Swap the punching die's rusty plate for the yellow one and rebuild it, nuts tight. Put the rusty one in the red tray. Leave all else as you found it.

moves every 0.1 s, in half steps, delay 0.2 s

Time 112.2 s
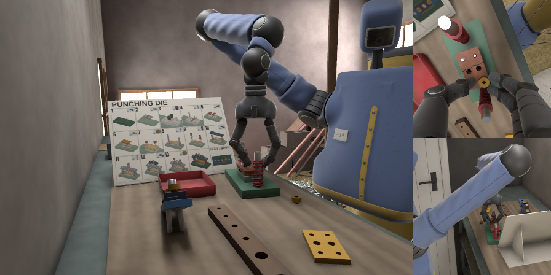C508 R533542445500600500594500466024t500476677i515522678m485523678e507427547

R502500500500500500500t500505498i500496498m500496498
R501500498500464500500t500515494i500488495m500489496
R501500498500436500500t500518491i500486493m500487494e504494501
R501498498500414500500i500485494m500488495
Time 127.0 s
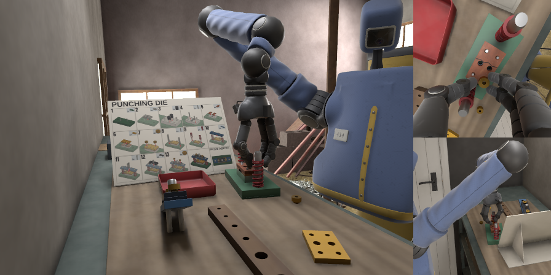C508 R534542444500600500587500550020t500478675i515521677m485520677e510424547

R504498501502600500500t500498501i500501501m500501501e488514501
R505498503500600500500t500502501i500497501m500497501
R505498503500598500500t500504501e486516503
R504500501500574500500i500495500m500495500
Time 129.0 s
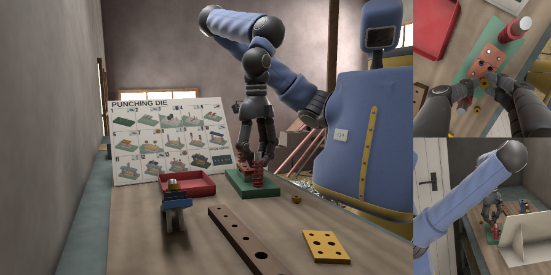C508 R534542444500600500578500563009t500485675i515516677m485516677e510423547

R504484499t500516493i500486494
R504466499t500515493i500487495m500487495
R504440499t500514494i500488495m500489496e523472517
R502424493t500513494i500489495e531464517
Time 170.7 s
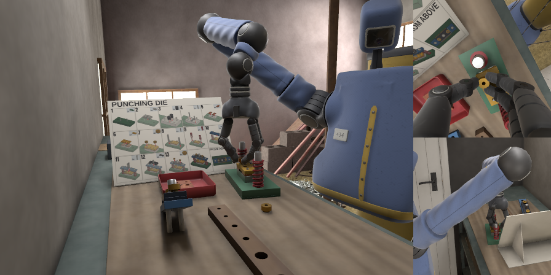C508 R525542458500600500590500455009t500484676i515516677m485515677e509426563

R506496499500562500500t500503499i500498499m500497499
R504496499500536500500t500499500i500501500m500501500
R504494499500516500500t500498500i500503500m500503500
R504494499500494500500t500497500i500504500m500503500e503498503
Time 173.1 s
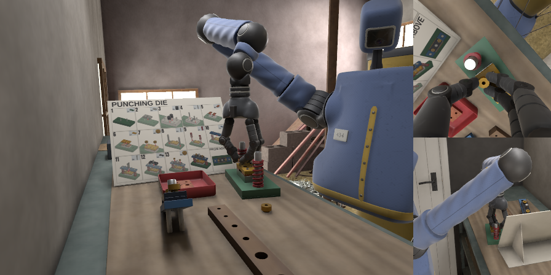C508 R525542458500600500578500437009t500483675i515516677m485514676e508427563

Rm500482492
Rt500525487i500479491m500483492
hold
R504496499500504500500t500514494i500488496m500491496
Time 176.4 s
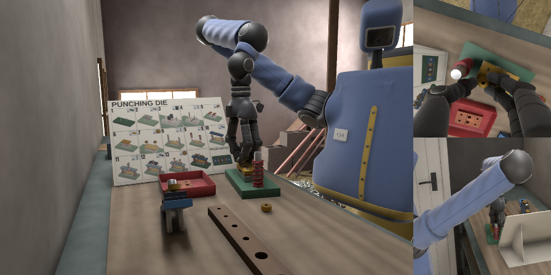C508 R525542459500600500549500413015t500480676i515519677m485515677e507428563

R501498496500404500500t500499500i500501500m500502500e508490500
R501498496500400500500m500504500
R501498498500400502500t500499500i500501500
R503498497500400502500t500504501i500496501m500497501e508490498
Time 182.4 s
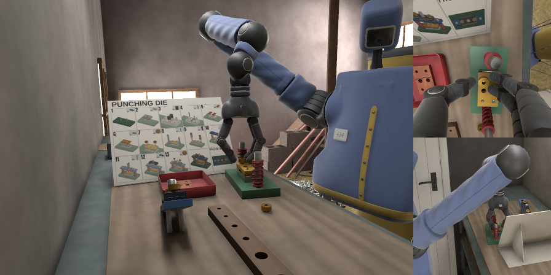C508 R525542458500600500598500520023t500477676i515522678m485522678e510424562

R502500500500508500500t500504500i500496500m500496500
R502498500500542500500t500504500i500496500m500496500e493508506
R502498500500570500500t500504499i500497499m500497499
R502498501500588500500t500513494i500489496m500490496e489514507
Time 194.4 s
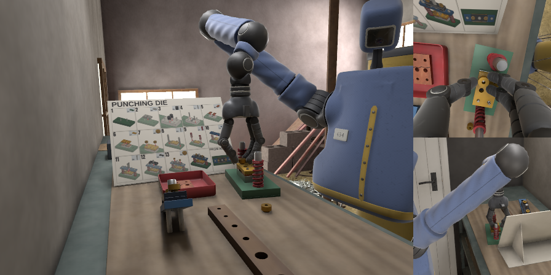C508 R525542458500600500593500536017t500480677i515520678m485519678e511423562

R502500500500542500500t500517492i500486494m500487494
R502498501500570500500t500515493i500488495m500488495e493510506
R502496501500588500500t500515493i500487495m500488495
R504496501500598502500t500520491i500483494m500484494
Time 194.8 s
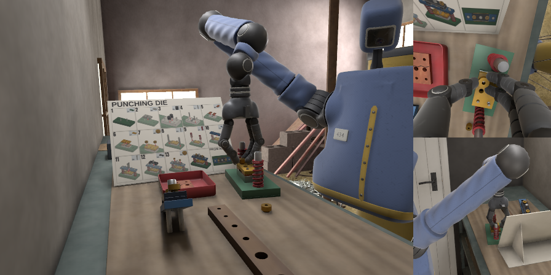C508 R525543458500600500597500525011t500483675i515517677m485516677e510424562

R504496501500600500500t500524488i500481492m500482493e490514502
R504496501500600500500t500526486i500479491m500481491
R505496503502598500500m500482492
R504496501502584500500t500526487e491512504
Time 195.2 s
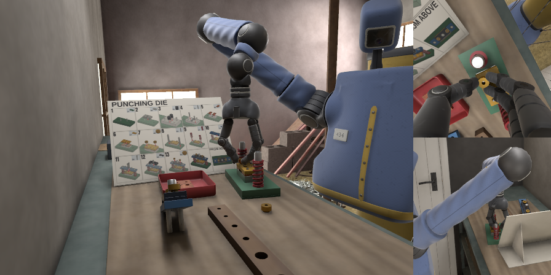C508 R525543458500600500590500456009t500483675i515516677m485514677e508426563

R504496501500550500500
hold
R504496499t500523489i500482493m500484493
Rt500526487i500480492m500482492
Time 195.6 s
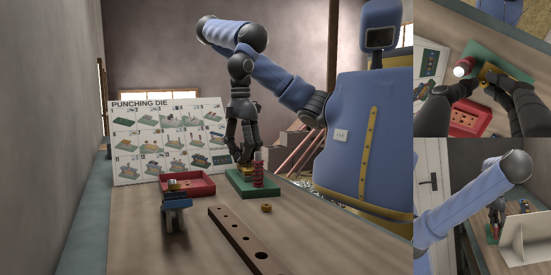C508 R525543459500600500558500419009t500483675i515516677m485514677e507428563

R504496499500502500500t500518492i500487495m500488495
R504496499500512500500t500504499i500497499m500497499
R504494499500520500500t500499500i500501500m500501500
R504492499t500498500i500502500m500502500
R504492499500494500500t500497499i500503499m500503499
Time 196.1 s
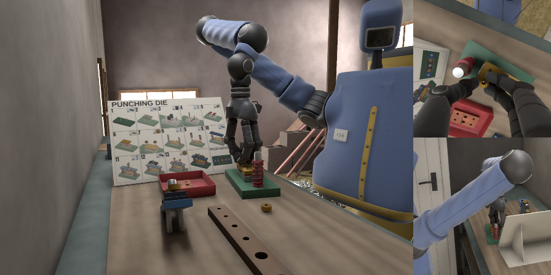C508 R525543459500600500555500417010t500483675i515516677m485515677e507429563

R502492500500456500500i500503499m500503499e506492501
R501496498500424500500t500498500e508488500
R501498496500408500500t500499500i500502500m500503500
R501498496500402502500t500498501i500502501m500504501
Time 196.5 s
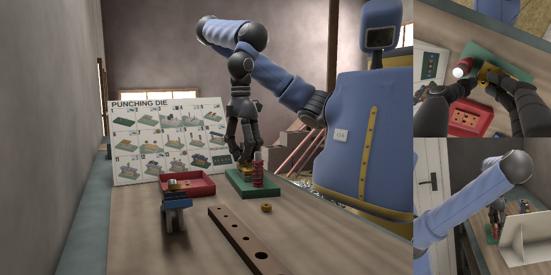C508 R525542459500600500561500421017t500479675i515519677m485518676e507428563

R501498498500400502500t500497501i500503501e508490500
R503498497500398500500t500500501i500501501m500501501
R503498497500400500500t500503501i500497501m500498501e508490500
R503500495498404500500
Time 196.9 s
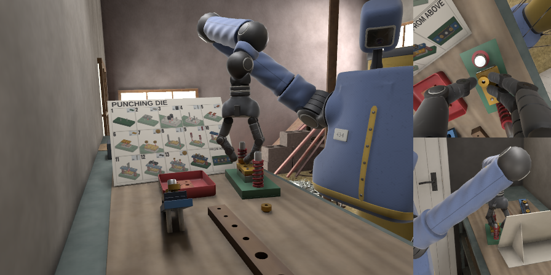C508 R525542458500600500598500478022t500477676i515522677m485522677e509425563

R503500497499434502500t500505500i500496500m500497500
R502502500t500505500i500495500m500496500
R502500500500516500500i500499500m500496501e498502500
R502500500502548500500t500499500m500496501
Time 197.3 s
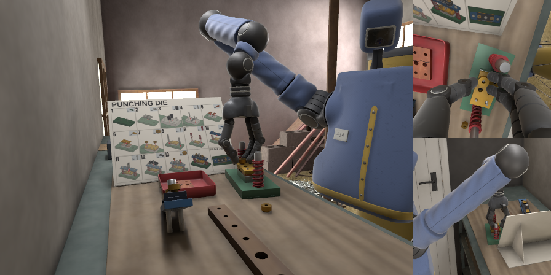C508 R525542457500600500591500541017t500480677i515520678m485520678e511424562

R502500501500574500500t500509496i500493497m500495498e491512504
R502500501500590500500t500518491i500485494m500488494
R503498503500600500500t500523490i500482493m500486493e487516507
R505498503500600500500t500521491m500488495
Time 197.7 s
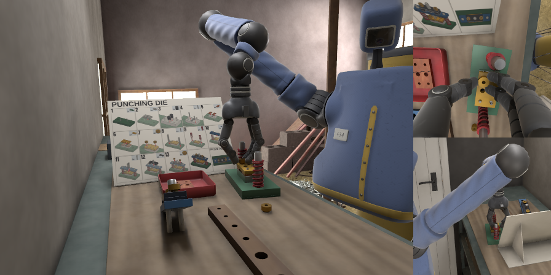C508 R525543458500600500599500514014t500481677i515519678m485517679e510424562

R507496502500600500500t500524489i500480492m500487494e489514507
R506496501500596498500t500523489i500481493
R506496501500582500500t500513494i500489496m500493497e491512504
R506496499500556500500t500501500i500499500m500499500
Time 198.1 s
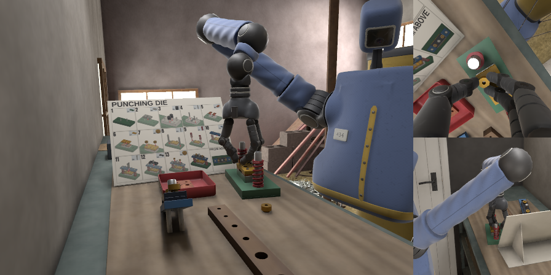C508 R524543458500600500583500445010t500483676i515518678m485515677e508427563

R506496499500532500500t500498500i500502500m500501500
R506492499500514500500t500498500i500503500m500503500
R504492499500488500500t500497500i500504500m500504500
R501494498500448500500t500496500i500505500m500505500e507494502
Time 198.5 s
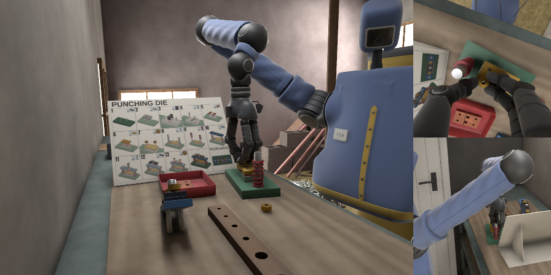C508 R525543459500600500551500414013t500481677i515518678m485515677e506429563

R501496498500418500500t500495499i500503500m500506500
R501496498500404500500t500497500m500505501e508490500
R501498496500400500500m500503501
R501498496500400502500e508490498
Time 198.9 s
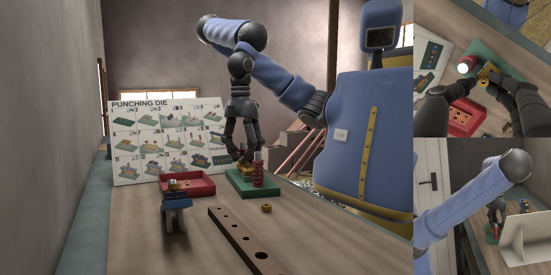C508 R525542458500600500575500434023t500476676i515524678m485521677e508427563

R501498498500400502500t500504500i500496500m500497500e510488500
R503498497498400500500t500505500i500495500m500495500
R503500495498408500500t500505500m500495500e506492501
R501502498500442500500t500505500i500495500m500495500
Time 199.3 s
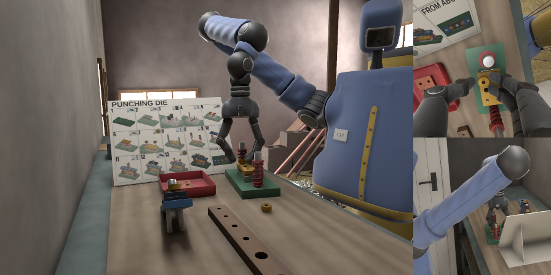C508 R525542458500600500600500500025t500476677i515523678m485523678e510424562

R504502499500482502500t500505500i500495500m500495500
R504500499500524500500t500506497i500495498m500496498
R502500501500554500500t500513494i500489496m500490496
R500500502500578500500t500519490i500486493m500487494e489514505
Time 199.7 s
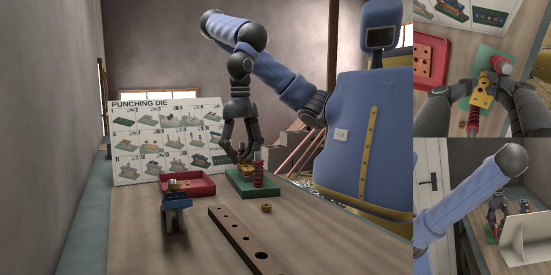C508 R525542457500600500590500543014t500481677i515519678m485518678e511423562

R502498501500594500500t500521490i500484493m500486494
R504496501500600500500t500523488i500481492m500484493e489514505
R504496501500600500500t500525487i500480491m500483492
R504496501500600500500t500526487i500479491m500482492e490514502
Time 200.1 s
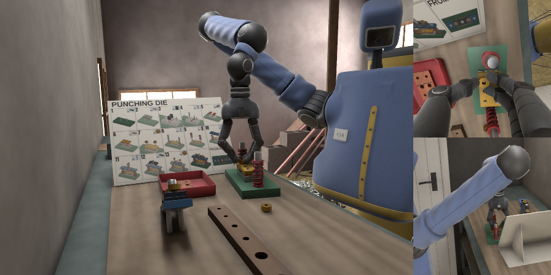C508 R525543458500600500600500492009t500483675i515516677m485515676e509425562

R506496501500596500500t500525488i500480492m500483493
R506496501500578500500t500512495i500490497m500492497e493510504
R506496499500552500500t500499500i500501500m500501500
R504494499500526500500t500498500i500502500m500502500
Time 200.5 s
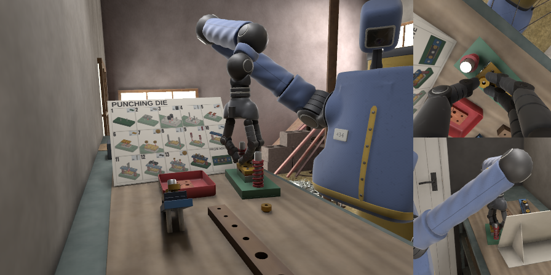C508 R525543459500600500570500428008t500484675i515516677m485514676e507428563

R504492499t500498500i500503500m500503500
R502492500500480500500t500497500i500504500m500504500
R501494498500442500500e505494503
R501496498500414500500t500498499
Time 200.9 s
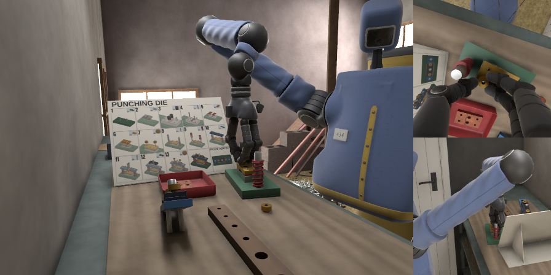C508 R525542459500600500550500413014t500480676i515518677m485516677e507428563

R501498496500404500500t500499500i500502500m500503500e508490498
R501498496500402500500t500498501i500502501m500503501
R501498496500400502500t500498501i500502500m500503501e510490498
R501498498500398502500t500503501i500496500m500498501
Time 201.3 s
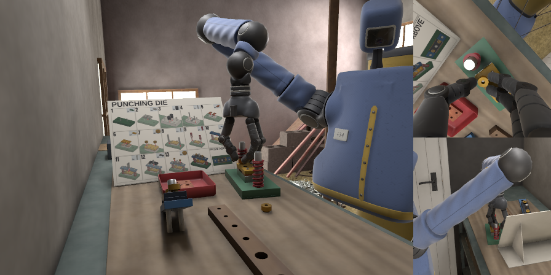C508 R525542458500600500587500451020t500478675i515521677m485520677e508426563

R503498497500400502500i500496500e508490500
R503500497500414500500t500504500m500496500
R503502497500450500500t500505500i500501500m500496500
R502504500500492500500m500496500
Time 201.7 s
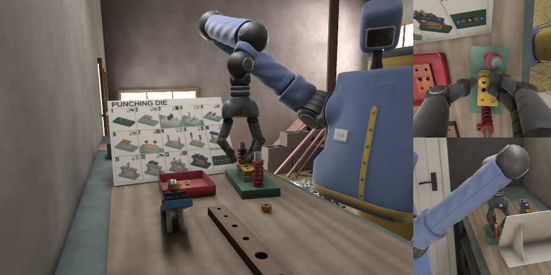C508 R525542458500600500598500522019t500479677i515520678m485520678e510424562

R502500500500530500500t500506497i500495498m500496498e497504505
R502498501500558500500t500514494i500487496m500490496
R503498503500582500500t500520490i500482494m500485494e489512507
R503498503500596500500t500523489i500481493m500483493
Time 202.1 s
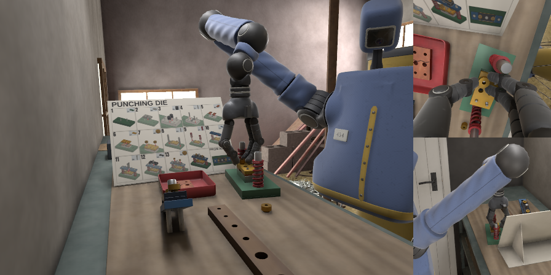C508 R525543457500600500594500535013t500483676i515520678m485517678e511424562

R505498503500600500500t500525487i500481492m500482492e489514505
R504496501500600500500t500523488i500482493m500484493
R506496501500598500500i500483493
R506496501500594500500e490514502
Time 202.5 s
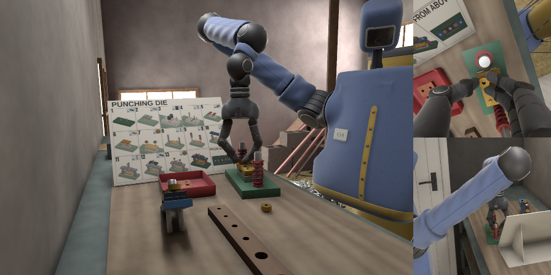C508 R524543458500600500596500471009t500484675i515516677m485515677e508426563

R506496501500564500500
R506496499500526500500t500522489
hold
hold
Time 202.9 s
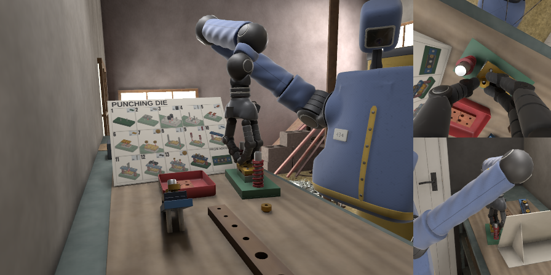C508 R525543459500600500560500420009t500484675i515516677m485515677e507428563

R506496499500510500500t500514494i500490496m500491496
R506496499500520500500t500502499i500498499m500498499
R506492499500516500500t500499500i500501500m500501500
R504490499500500500500t500498500i500503500m500502500
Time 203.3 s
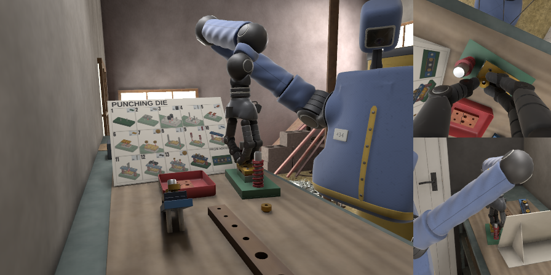C508 R525543459500600500556500417009t500484675i515516677m485515677e507429563

R503492497500464500500t500498500i500504500m500503500e506492501
R501494498500428500500t500497500i500504500m500504500e508490500
R501496496500408502500t500498499i500502500
R501498496500402500500e508492498
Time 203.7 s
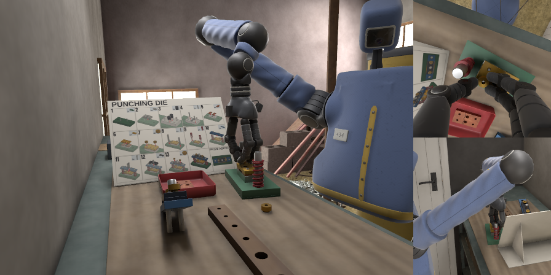C508 R525542459500600500558500419015t500480676i515519677m485517677e507428563

R501498496500400500500t500498500i500501500m500502500
R501498498500400502500t500498501i500501501m500502501
R503498497499400502500t500502501i500497501m500497501e508490500
R503498497500402500500m500497501
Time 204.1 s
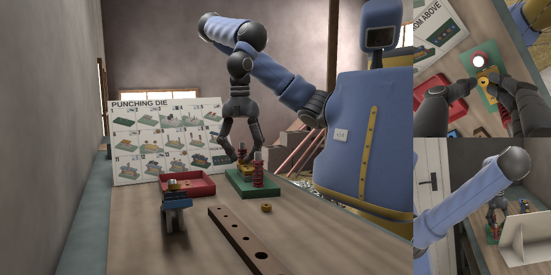C508 R525542458500600500597500475020t500478675i515521677m485520677e509425563

R503500497500426500500t500504500i500495500m500496500
R501504498500466500500t500504500i500495500m500495500
R502504500500508500500t500502499i500497499m500498499e499502502
R502500500500542500500t500512495i500490496m500491496e497504505
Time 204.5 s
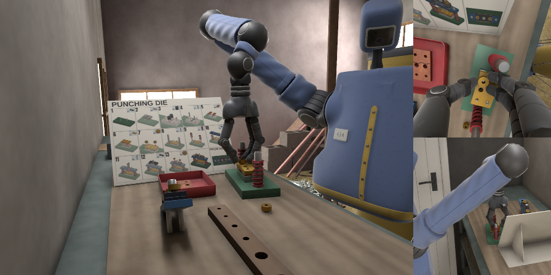C508 R525542457500600500592500540016t500480676i515519678m485518678e511423562

R502498501500570500500t500521490i500483492m500483493
R502498501500588500500t500525488i500480491m500481492
R502498501500598500500t500525487i500479491m500481492e489514505
R504496501500600500500t500526487i500479491m500480492
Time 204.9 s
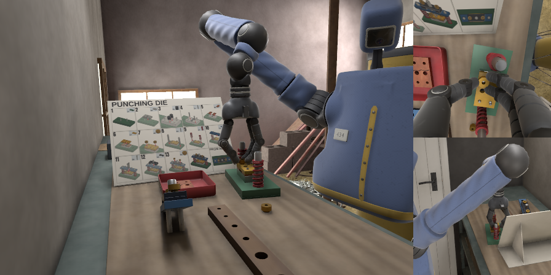C508 R525543458500600500599500517011t500483675i515517677m485515677e510424562

R504496501500600500500t500525487m500481492e492512502
R504498501502598500500
R506496501502588500500t500516493i500486495m500488495
R506496501500562500500t500504499i500497499m500497499e493510504
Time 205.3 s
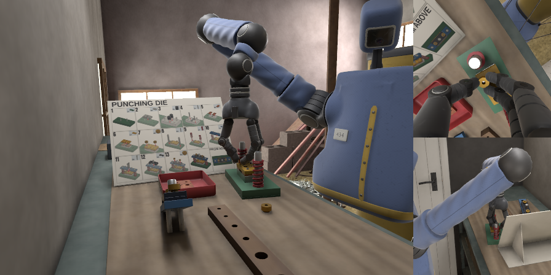C508 R525543458500600500585500448009t500484675i515516677m485514677e508427563

R506496499500536500500t500499500i500501500m500501500
R504492499500516500500t500498500i500502500m500502500
R504492499500494500500t500497500i500503500m500503500
R502492500500456500500t500498499i500504499m500504499
